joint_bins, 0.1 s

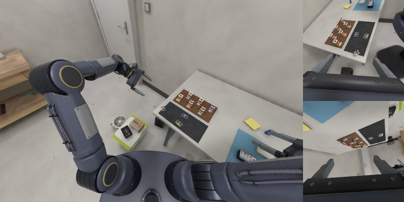R joints 86 3 -3 105 48 85 48, 232 -499 225, 74 36 -57, -42 91 3, 110. L joints -7 34 -6 80 33 73 54, 518 69 232, -8 -73 -67, -91 33 -25, 110. Torso joints 482. Camera 47 4 688, 62 4 -79, 7 -100 0

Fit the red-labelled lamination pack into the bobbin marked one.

126 129 129 128 127 126 125 255 128 128 128 128 128 128 128 255 128
